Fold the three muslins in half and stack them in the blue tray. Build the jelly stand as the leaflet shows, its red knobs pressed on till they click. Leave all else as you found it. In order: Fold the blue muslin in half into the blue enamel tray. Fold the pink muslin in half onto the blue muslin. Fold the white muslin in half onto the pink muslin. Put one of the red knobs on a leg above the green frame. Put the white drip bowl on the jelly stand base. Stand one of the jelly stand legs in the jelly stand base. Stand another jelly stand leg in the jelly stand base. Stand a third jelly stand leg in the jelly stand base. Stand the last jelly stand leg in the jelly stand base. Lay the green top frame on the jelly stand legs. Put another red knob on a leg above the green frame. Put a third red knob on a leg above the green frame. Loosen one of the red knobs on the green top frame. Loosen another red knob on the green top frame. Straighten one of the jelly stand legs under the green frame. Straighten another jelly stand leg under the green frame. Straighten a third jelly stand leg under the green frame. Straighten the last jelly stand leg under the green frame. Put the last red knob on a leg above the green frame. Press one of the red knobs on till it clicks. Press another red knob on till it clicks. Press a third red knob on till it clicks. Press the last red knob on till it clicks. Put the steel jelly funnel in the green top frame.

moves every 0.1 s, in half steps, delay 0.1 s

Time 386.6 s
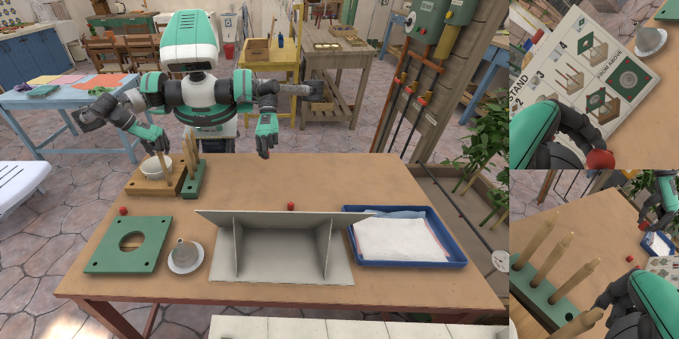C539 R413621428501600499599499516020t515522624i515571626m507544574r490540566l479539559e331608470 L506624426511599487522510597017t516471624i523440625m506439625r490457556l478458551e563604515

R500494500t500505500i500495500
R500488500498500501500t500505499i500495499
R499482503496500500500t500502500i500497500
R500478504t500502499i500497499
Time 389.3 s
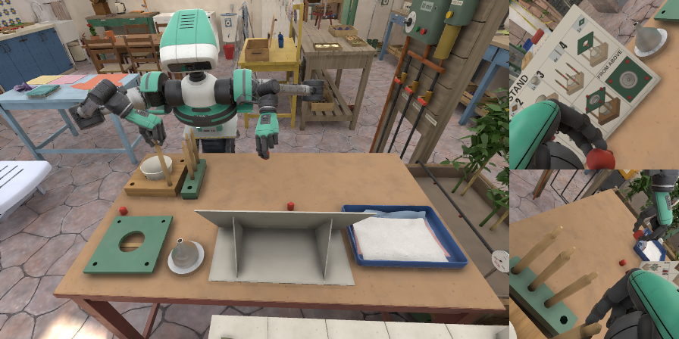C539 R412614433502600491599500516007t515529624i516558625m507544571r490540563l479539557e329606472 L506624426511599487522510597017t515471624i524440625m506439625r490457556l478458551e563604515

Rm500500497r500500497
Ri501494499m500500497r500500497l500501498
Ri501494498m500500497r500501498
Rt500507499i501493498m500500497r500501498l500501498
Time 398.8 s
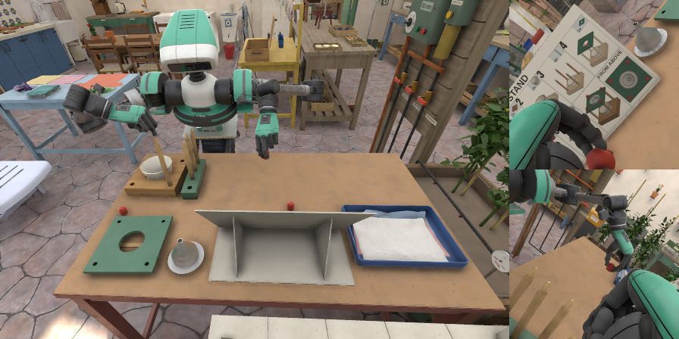C539 R411602431531594514594468514000t524544580i517549625m506543574r490540566l478539560e329610472 L506624426511599487522510597017t516471624i524440625m506439625r490457556l478458551e563605515

R498504505t498500500i499499500
R498506505
R498508505
R498508505
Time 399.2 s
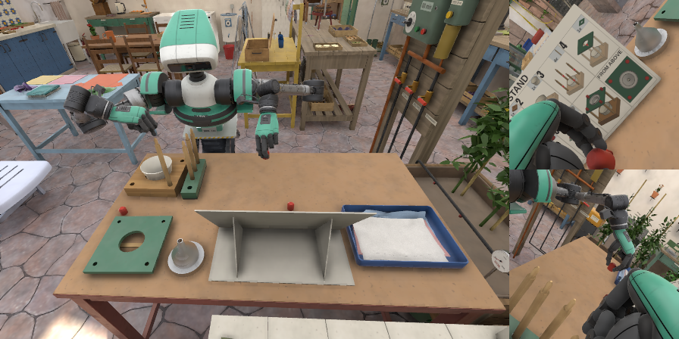C539 R411603432531594514594468514000t522544580i517548624m506543574r490540566l478538560e329611473 L506624426511599487522510597017t516471624i524440625m506439625r490457556l478458551e563605515

R497506503t499500500i500501500
R497504503i500501500
Ri500501500
hold
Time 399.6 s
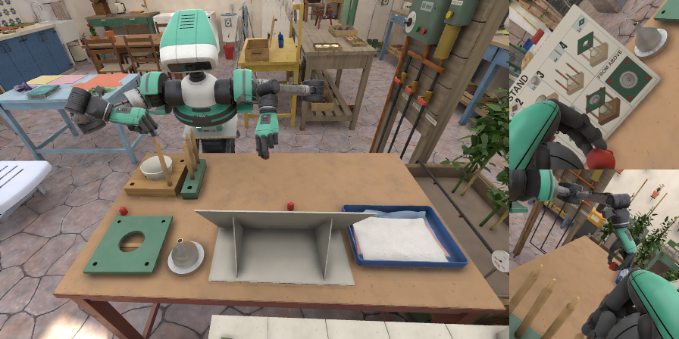C539 R410604433531594514594468514000t521544580i518546624m506543574r490540566l478539560e328611473 L506624426511599487522510597017t516471624i524440625m506439625r490457556l478458551e563605515

Ri500502501
R500500500i500502501
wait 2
R500502500 Lt501479493
R500506500
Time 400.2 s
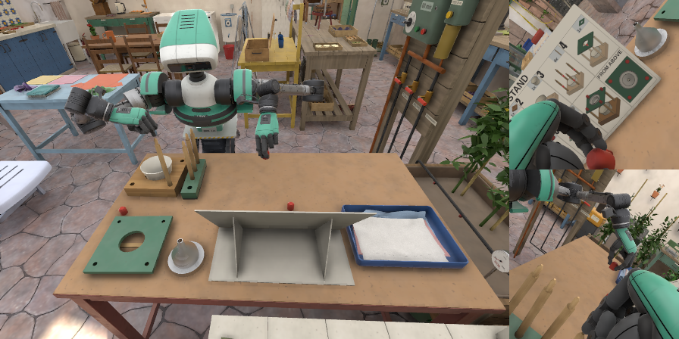C539 R410604433531594514594468514000t521544580i518548625m506543574r490540566l478539560e328611473 L506624426511599487522510597017t516471624i524440625m506439625r490457556l478458551e563605515

R500508500
R500506500
R500506500
hold
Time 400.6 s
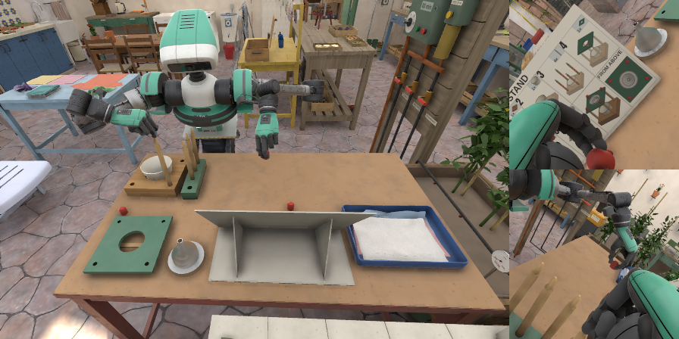C539 R410606433531594514594468514000t521544580i518548625m506543574r490540566l478539560e328612474 L506624426511599487522510597017t515471624i524440625m506439625r490457556l478458551e563605515

hold
R501502502i499500500
hold
R500502500
hold
R502502495
R503502492
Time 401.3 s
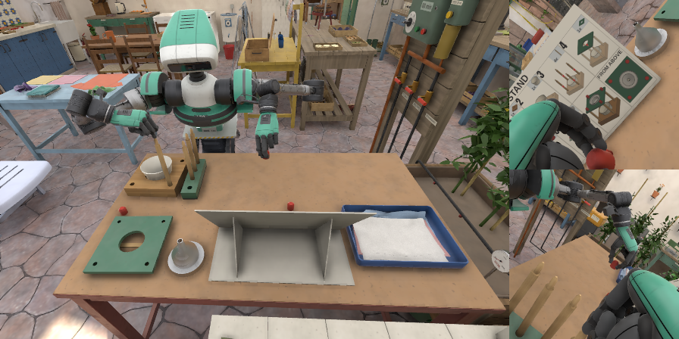C539 R410606433531594514594467514000t521544580i517548624m506543574r490540566l478538560e328612474 L506624426511599487522510597017t515471624i524440625m506439625r490457556l478458551e563605515

R505502490i500501500
R504502488
R504502488
R504502488
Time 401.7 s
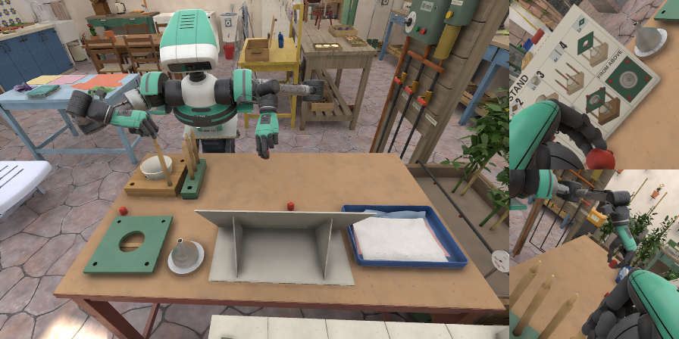C539 R411606431531594514594467514000t521544580i518546624m506543574r490540566l478539560e329612472 L506624426511599487522510597017t515471624i524440625m506439625r490457556l478458551e563605515

R504502488i499503501
R504504488
hold
R500502496i499503501
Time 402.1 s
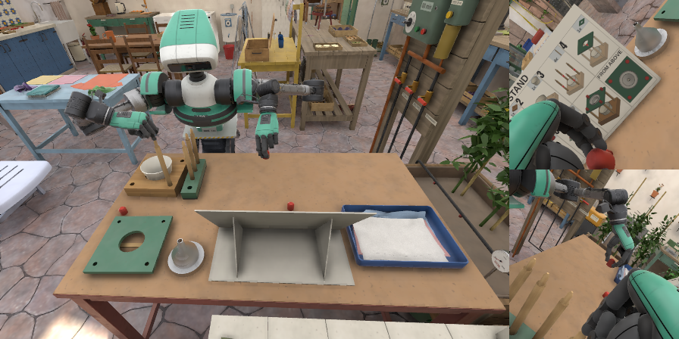C539 R412606428531594514594467514000t521544580i517547624m506543574r490540566l478538560e331612471 L506624426511599487522510597017t515471624i524440625m506439625r490457556l478458551e563605515

Ri499503501
hold
hold
hold
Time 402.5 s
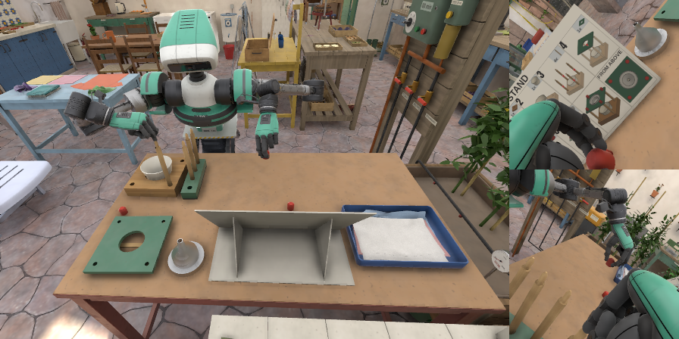C539 R412606428531594514594467514000t521544580i517550625m506543574r490540566l478538560e331612471 L506624426511599487522510597017t515471624i524440625m506439625r490457556l478458551e563605515

R500506500
R500508500i500499500
R500508500
R500510500500500500500
R500514500
Ri500499500
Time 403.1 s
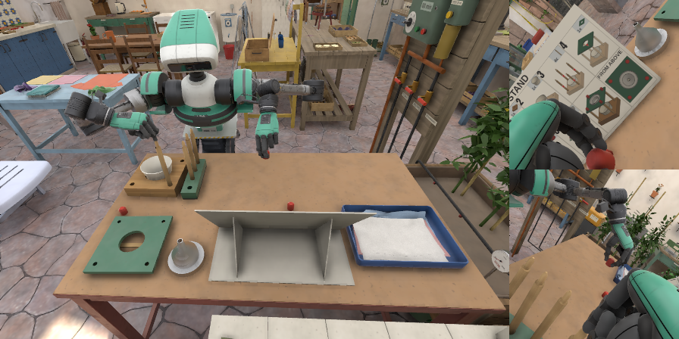C539 R412606428531594514593467514000t521544580i517549625m506543574r490540566l478538560e331612471 L507623426511599487522510597017t515471624i524440625m506439625r490457556l478458551e563605515

R499514498i500498499
hold
hold
hold
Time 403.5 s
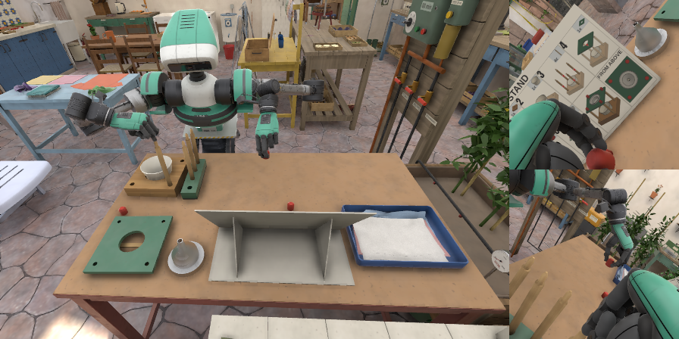C539 R412606428531594514593467514000t521544580i518545623m506543574r490540566l478538560e331612471 L506624426511599487522510597017t515471624i524440625m506439625r490457556l478458551e563605515

hold
R499516498
R499518498
R499520498
R499520498i499505502
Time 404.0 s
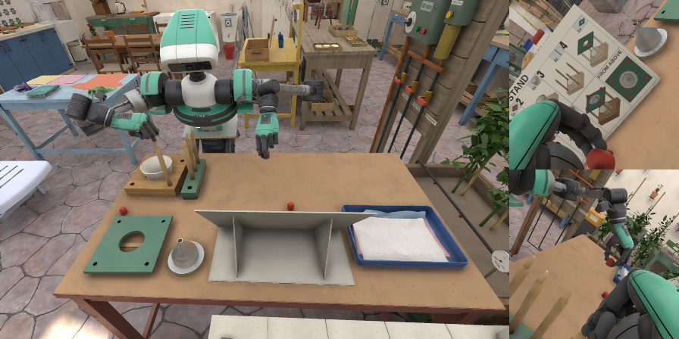C539 R412607428531594514593467514000t521544580i518545623m506543574r490540566l478538560e330613471 L506623426511599487522510597017t515471624i524440625m506439625r490457556l478458551e563605515

Ri499506502
Ri499504501
Ri499503501
hold
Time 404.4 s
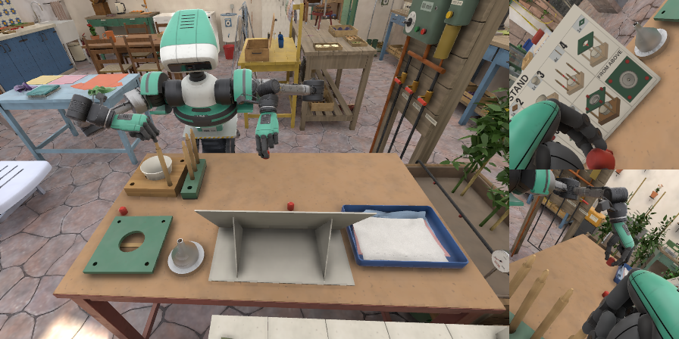C539 R412608428531594514593467514000t521544580i517548624m506543574r490540566l478538560e330613471 L506623426511599487522510597017t515471624i524440625m506439625r490457556l478458551e563605515

hold
hold
Ri500499499
R497514499i500498499
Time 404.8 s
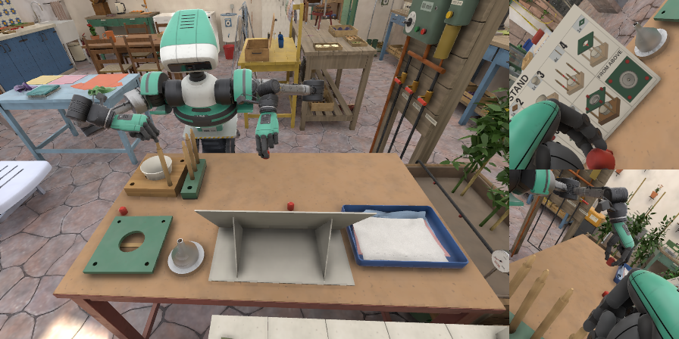C539 R412608428532594514593467514000t521544580i517552626m506543574r490540566l478538560e330613471 L506623426511599487522510597017t515471624i524440625m506439625r490457556l478458551e563605515

R497518499i500499499
R497520499i499502500
R499522498i500497499
R499524496
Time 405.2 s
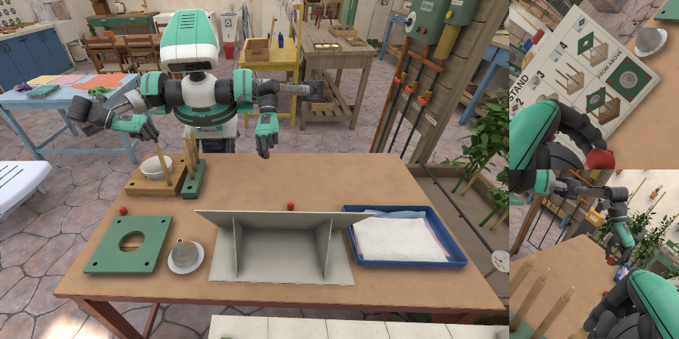C539 R412608428532594514593467514000t521544580i517552625m506543574r490540566l478538560e330613472 L506623426511599487522510597017t515471624i524440625m506439625r490457556l478458551e563605515

R497524497
R497524499i500497500
R497524499i499502501
R499522498i500501501
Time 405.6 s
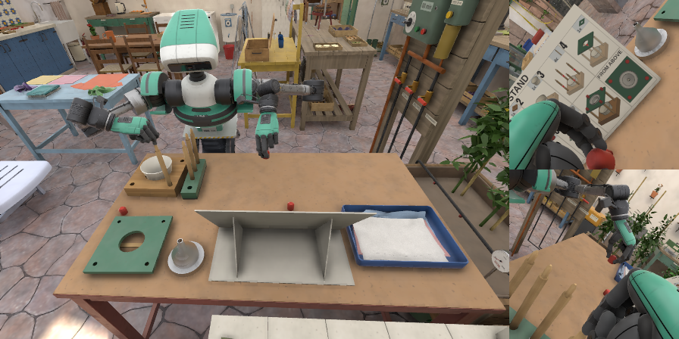C539 R411610428532594514593467514000t521544580i517546624m506543574r490540566l478538560e330614472 L506623426511599487522510597017t515471624i524440625m506439625r490457556l478458551e563605515

Ri500499500
Ri500499500
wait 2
R502516499i499501500
R502520499i499502501
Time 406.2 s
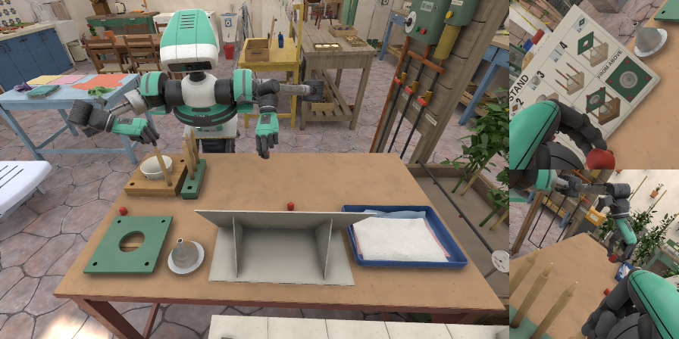C539 R411611428531594514593467514000t521544580i518546624m506543574r490540566l478538560e329614472 L506623426511599487522510597017t515471624i524440625m506439625r490457556l478458551e563605515

R502524499
R501524497
R501524497i499502501
R501524497
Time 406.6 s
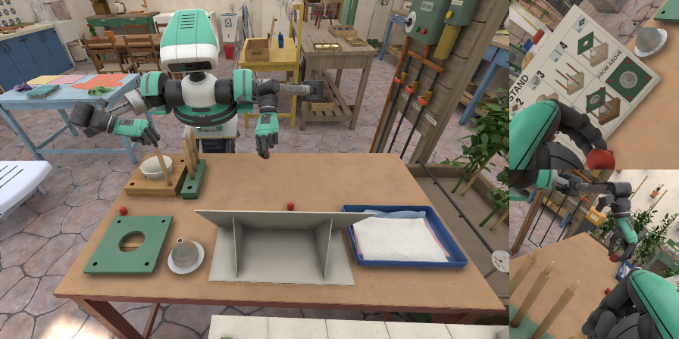C539 R411613428531594514593467514000t521544580i517547624m506543574r490540566l478538560e329615473 L506623426511599487522510597017t515471624i524440625m506439625r490457556l478458551e563605515

R501524497
R499524498
R499524498
hold
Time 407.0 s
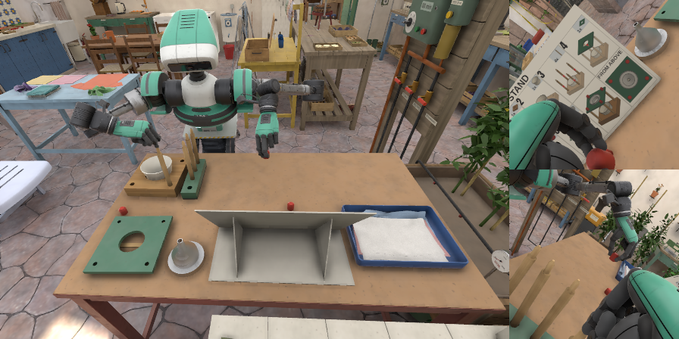C539 R412613428532594513593466514000t521544580i517547624m506543574r490540566l478538560e329616473 L507623426511598487522510597017t515471624i524440625m506439625r490457556l478458551e563604515

Ri499502501
hold
hold
R499528498
R499530498i499500500
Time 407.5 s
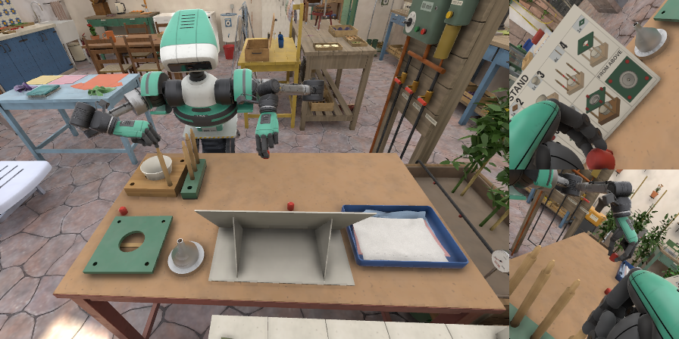C539 R411613428532594513593466514000t521544580i517548624m506543574r490540566l478538560e329616473 L506623426511598487522510597017t515471624i524440625m506439625r490457556l478458551e563605515

R499534496i500499500
R499536496i499500500
Ri500501500
hold
